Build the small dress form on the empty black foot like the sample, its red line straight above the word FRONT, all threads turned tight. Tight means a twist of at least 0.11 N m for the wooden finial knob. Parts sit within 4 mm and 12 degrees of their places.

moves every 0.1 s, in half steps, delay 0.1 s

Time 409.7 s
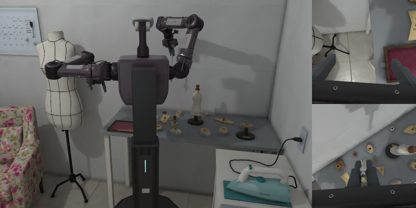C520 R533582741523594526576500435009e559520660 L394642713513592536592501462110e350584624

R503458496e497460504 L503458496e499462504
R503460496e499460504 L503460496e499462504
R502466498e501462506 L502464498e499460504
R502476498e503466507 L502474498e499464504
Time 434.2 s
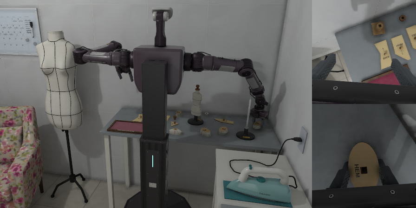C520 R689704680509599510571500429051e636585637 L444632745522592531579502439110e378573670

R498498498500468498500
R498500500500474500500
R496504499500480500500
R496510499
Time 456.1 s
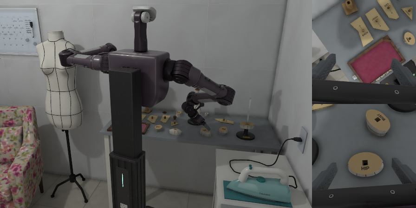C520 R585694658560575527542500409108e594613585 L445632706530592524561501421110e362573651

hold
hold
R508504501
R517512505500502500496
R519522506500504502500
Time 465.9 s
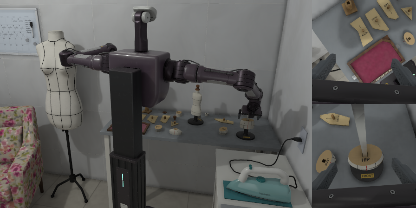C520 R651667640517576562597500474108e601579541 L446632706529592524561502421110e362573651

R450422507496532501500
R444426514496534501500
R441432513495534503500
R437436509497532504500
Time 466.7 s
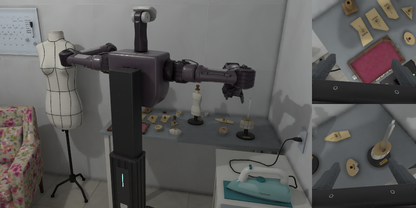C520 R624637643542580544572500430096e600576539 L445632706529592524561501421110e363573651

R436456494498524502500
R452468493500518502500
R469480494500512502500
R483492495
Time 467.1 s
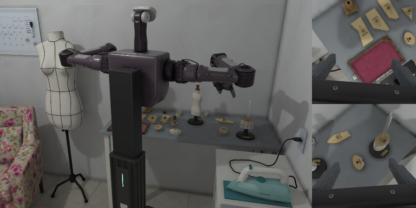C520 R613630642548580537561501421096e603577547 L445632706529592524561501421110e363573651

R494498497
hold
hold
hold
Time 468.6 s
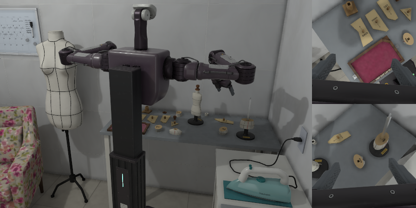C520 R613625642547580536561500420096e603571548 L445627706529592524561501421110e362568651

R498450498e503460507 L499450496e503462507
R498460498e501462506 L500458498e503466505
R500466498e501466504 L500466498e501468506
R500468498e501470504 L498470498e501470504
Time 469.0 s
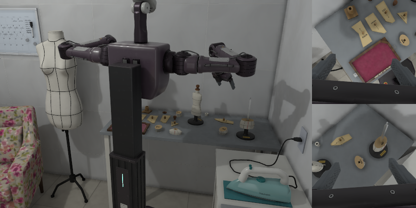C520 R613615642547580536561500420096e603562548 L445617706529592524561501421110e363560651

R498470498e501470504 L498468498e501470504
R498474498e501470504 L498476498e502468502
Re502478502 Le499476504
hold
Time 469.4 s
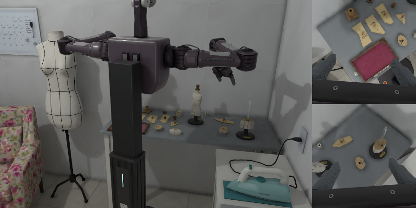C520 R613610642547580536561500420096e603556548 L445612706529592524561501421110e363553651

hold
hold
hold
B500500501
B504500509
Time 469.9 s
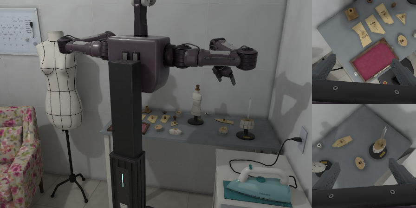C520 R613610642547580536561500420096e603556548 L445612706529592524561501421110e362553651

B511500522
B518501536
B524501548
B529502558
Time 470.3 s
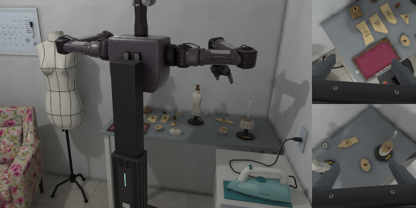C520 R609610658544580541567501426096e609556569 L437612707527592527567502426110e359554646

B533502565
B535502569
B535503571
B533503569
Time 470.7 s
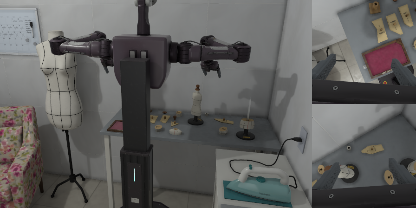C520 R596611699535580548581500441096e613556612 L417613713521593531581501441110e352553634

B531502564
B527502556
B522502546
B516501534
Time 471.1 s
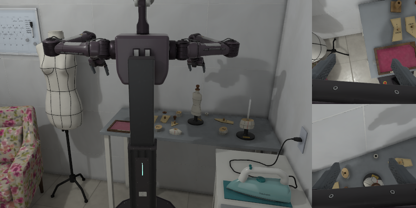C520 R575610732525580554590500457096e610556647 L397613712515592535591501458110e349553623

B510500520
hold
hold
hold
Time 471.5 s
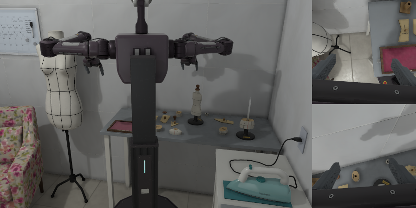C520 R568610741523580555592500462096e608556654 L392613711513592536593501462110e348553621

hold
hold
hold
hold
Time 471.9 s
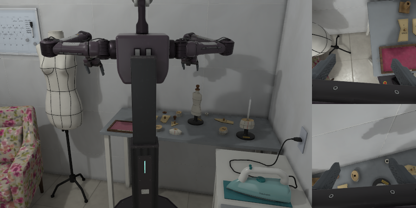C520 R569610740523580555592500462096e608556654 L392612710513592536593502462110e348553621

hold
hold
R491502484
R477508471e496494509
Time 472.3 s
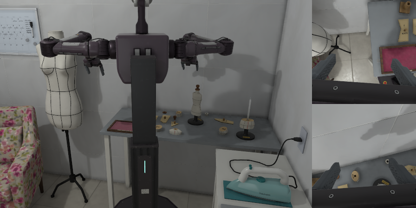C520 R568610740523580555592500462096e608556654 L392612711513592536593501462110e348553621

R462522454e496486509 Le499500504
R456534441e495480513
R463534446498506500500
R477526461498510502500e483454537
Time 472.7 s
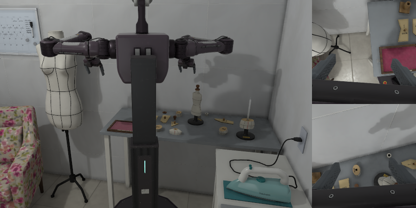C520 R560616730523580555592500461096e607552657 L392612711513592536593501462110e348553621

R483522470498512502500e480446539
R487522469498514500500e475446546
R486524467498514500500e465454557
R479536459498522502500e438440584
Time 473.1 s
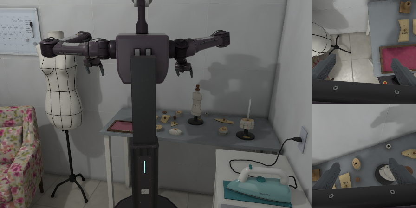C520 R556621723528581552588500453096e602542667 L392612711513592536593501462110e348554621

R471550450496532501500e401432618
R467558449496538501500e377450626
R466562455497538504500e370474608 L498500500
R470564462497538504500e374492584
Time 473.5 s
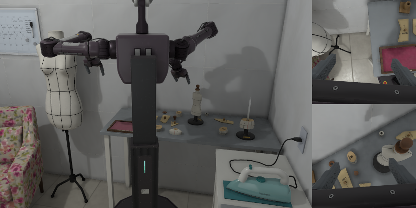C520 R550633714538582542574500433096e576531692 L392612711513592536593502462110e348553622

R474564467497538504500e386510566
R478566476497538504500e414532549
R480570486497538504500e442550538
R486570497499538504500
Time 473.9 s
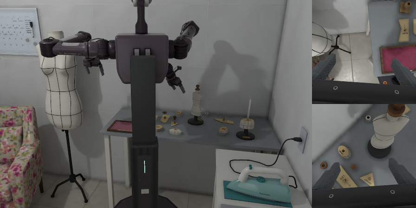C520 R544648708547584528551500414096e556537705 L392613711513592536593501462110e348554621

R488570508499538506500
R492568519499538506500
R495564528499536504500
R498562534499536504500
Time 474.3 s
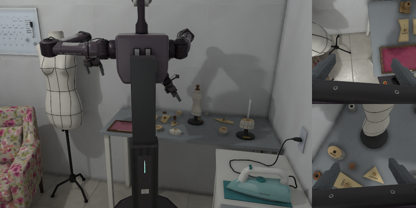C520 R542662710551585514527500404096e553547707 L392612711513592536593501462110e348553621

R502558541499538504500
R507556548501538504500
R510556555501536504500
R513554563501536504500e488562498
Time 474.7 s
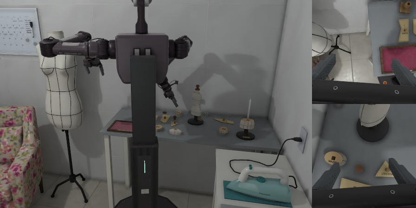C520 R542677721550586497495500400096e551561709 L392612711513592536593501462110e348553621

R515552572502536502500e483572493
R521550575502526502500e462568495
R523548575
R521538561502502500500
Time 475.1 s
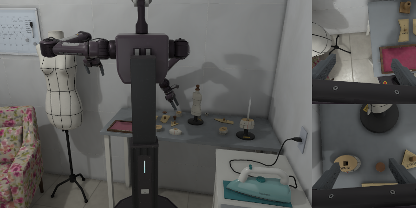C520 R545689737547587486473499404096e543576707 L392612711513592536593501462110e348553621

R515526537e462550487
R511512518e481534490
R507504503
hold
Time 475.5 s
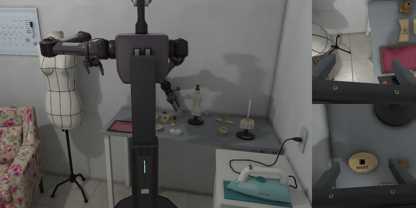C520 R548694745547587486472500404096e539583706 L392613711513592536593501462110e348553621

hold
hold
hold
hold
R505496497
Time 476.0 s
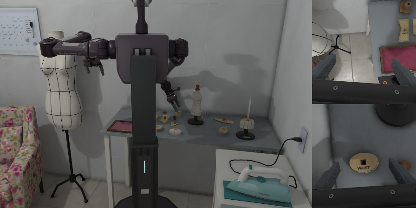C520 R548694745547587486472500404096e539583706 L392613711513592536593501462110e348553621

hold
hold
hold
R509510498500502500496
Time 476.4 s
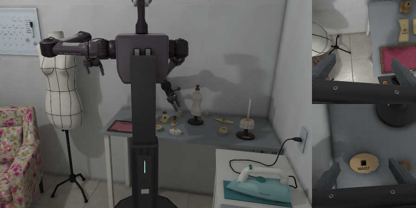C520 R548694745547587487472500404096e539582706 L392612711513592536593501462110e348553621

R515526497
R515540495
R511544496
R505538495500500500496
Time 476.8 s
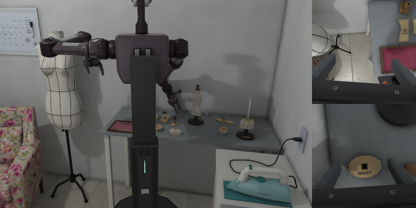C520 R551702745547587486471500404092e534591702 L392612711513592536593501462110e348553621

R501524496502500500500
R498508498502500500496
hold
R501498496502500500496
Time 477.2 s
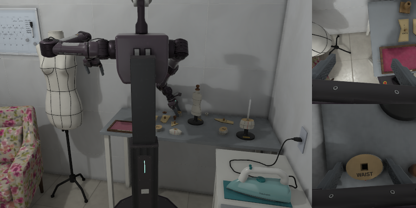C520 R550706745547587486471500404084e527598697 L392613711513592536593501462110e348553621

R505498495
R505496495500500500496
R503496494
R501496494500500500496
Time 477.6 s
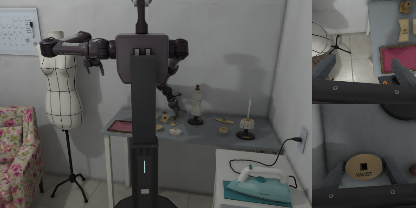C520 R551706745547587486471500404077e527598698 L392612711513592536593501462110e348553621

hold
R503496494500500500496
hold
R501498494500500502496
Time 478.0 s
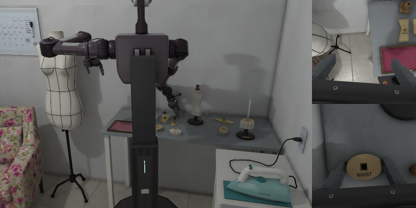C520 R550706745547587486471500404072e526599697 L392613711513592536593501462110e348553621

hold
R503496494500500500496
hold
R501496494502500500496
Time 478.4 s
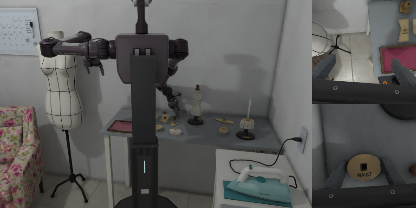C520 R550706745546587486471500404069e526599697 L392612711513592536593501462110e348553621

hold
R503496494500500500496
hold
R501496494500500500506
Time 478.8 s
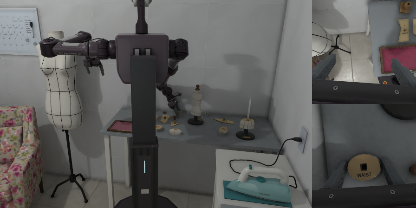C520 R550706745547587486471500404067e527598697 L392612711513592536593501462110e348553621

hold
R503496494
hold
R503496494500500500506
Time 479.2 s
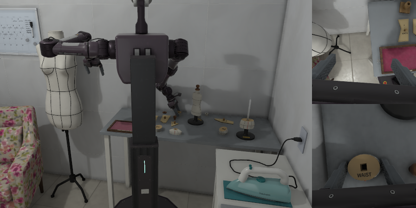C520 R550706745547587486471500404066e526599697 L392613711513592536593501462110e348553621

hold
hold
R505488493
R505472493500498500500
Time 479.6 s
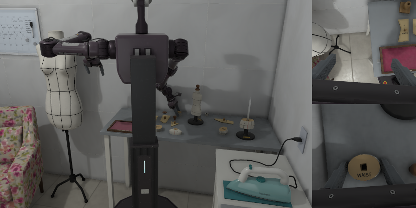C520 R550706745547587486471500404066e528597698 L392613711513592536593501462110e348553621

R505456493500490500500
R506442491500482498500e582434532
R504434489498474498500
R503428486498468498500
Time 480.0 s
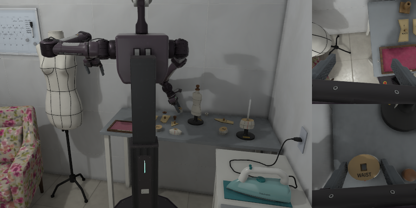C520 R552694744549587492484501401066e546582705 L392612711513592536593501462110e348554621

R503422484499466496500
R503424484499464496500
R505428487499464496500
R506430489499464496500
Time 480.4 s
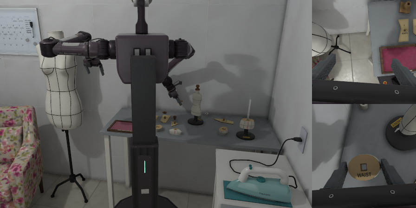C520 R552679742552585505508501400066e556570706 L392612711513592536593501462110e348554621

R508432491499464496500
R506434491500464498500e536444491
R506434491500462498500e535440484
R505434493500462498500
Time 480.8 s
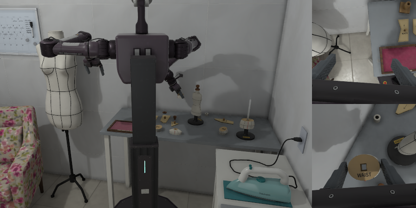C520 R553662740550584521539500408066e568554703 L392612711513592536593501462110e348553621

R503434494500464500500
R505434493500464500500
R505434495500464502500
R505432497498464502500
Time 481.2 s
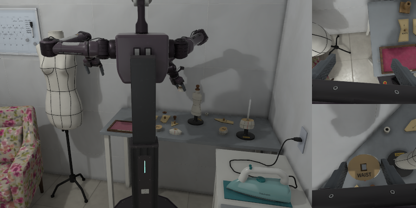C520 R553649739543584533561500421066e576546698 L392613711513592536593501462110e348553621

R505432497498464502500
R506430499498464502500
R509428504498464502500
R510428510497464504500
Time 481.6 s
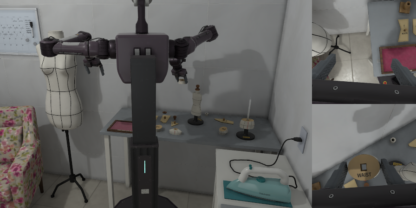C520 R554631740530585543583500444066e592538680 L392612711513592536593501462110e348553621

R514430513495464503500e550512430
R518430514496466501500
R516434511496470501500
R511448504498478500500
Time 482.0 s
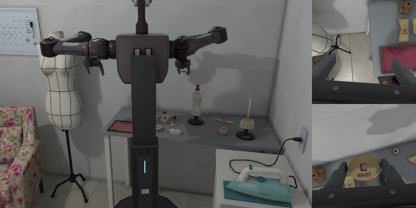C520 R558616743516587546594500467066e602540665 L392612711513592536593501462110e348553621

R506464499498486500500
R500482498
R500494498500498500500
hold
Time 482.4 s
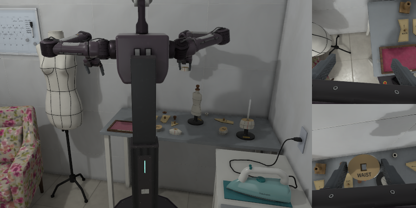C520 R558611743513588546596500473066e604541662 L392612711513592536593501462110e348553621

hold
hold
hold
B499500497
B498502489
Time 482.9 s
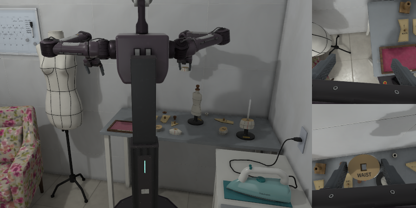C520 R559611743513588546596500473066e604541662 L392612711513592536592501462110e348553622

B496504477
B495505465
B493506455
B491508447
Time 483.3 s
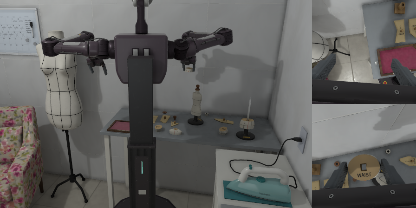C520 R569612732518588545593500463066e606541647 L400612717517592534588501453110e348553632

B490509440
B489510433
B489510428
B488511425
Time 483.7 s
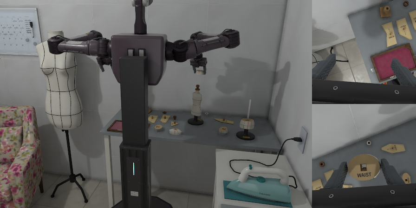C520 R587611706526588540584500445066e606541616 L419612726523592530577501436110e350553654

B488512424
B488512424
B489511426
B489510430
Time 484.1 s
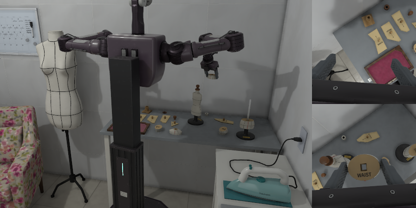C520 R600611674535588533568500427066e597541581 L442612732530592524560501420110e358553678

B490509436
B491508443
B492507451
B493506461
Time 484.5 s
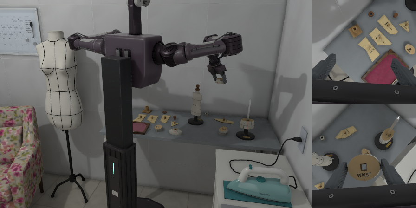C520 R606612647540588526554500416066e586541556 L460612733534592518544501410110e368554695

B495504471
B497503482
hold
hold
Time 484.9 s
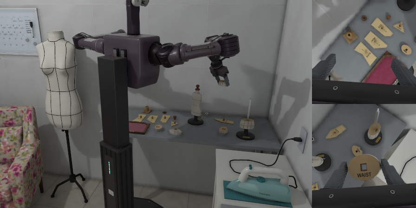C520 R606611637542588524549500413066e581541548 L466612732535592516539501408110e372554701

hold
hold
hold
hold
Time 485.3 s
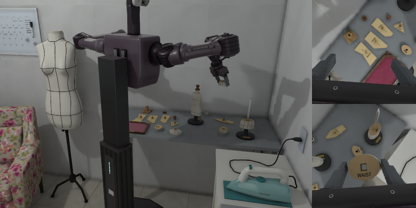C520 R606612638542588524549500413066e581541549 L466612733535592516539501408110e371553700

R509492496500494500500
R521486496500488500500
R536492492500482500500
R549502487500476498500
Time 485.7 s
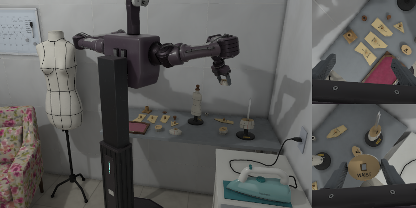C520 R611610637540588527556500417066e580543545 L465612733535592516539501408110e371553700

R552516483502470498500
R550526483502466500500
R547534486500466500500
R546536494500466498500
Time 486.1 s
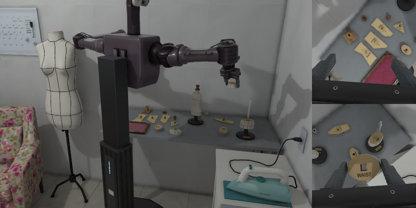C520 R622616634532588536575500434066e577550539 L466612732535592516539501408110e371553700

R543536500500466498500e506516503
R542536502500464498500e509508516
R542538506500464500500
R544534512502466500500
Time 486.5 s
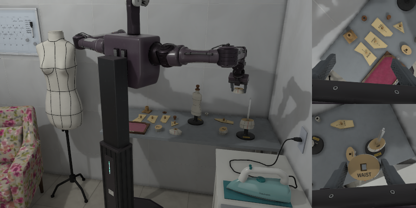C520 R632624635521587544590500456066e579551542 L466612733535592516539501408110e371554700

R544532514500470498500
R542526516500472498500
R532518514500478500500e519500548
R522512512500486500500e515506539
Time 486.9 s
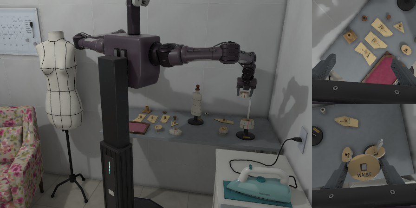C520 R642631639511587547597500476066e584550552 L466612733535592516539501408110e371554700

R509504506
R500498500
hold
hold
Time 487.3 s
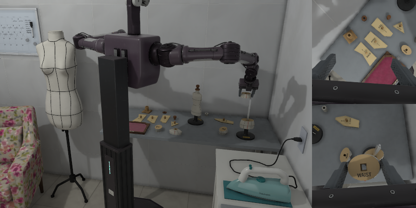C520 R643632640510587548598500479066e584551554 L466612732535592516539501408110e371553700

hold
hold
R498500502
hold
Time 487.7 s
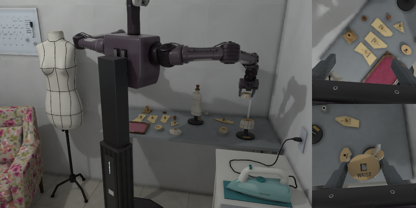C520 R643632640510587547598500479066e584551554 L466612733535592516539501408110e371553700

hold
hold
R511498508
R527500521
R537500531
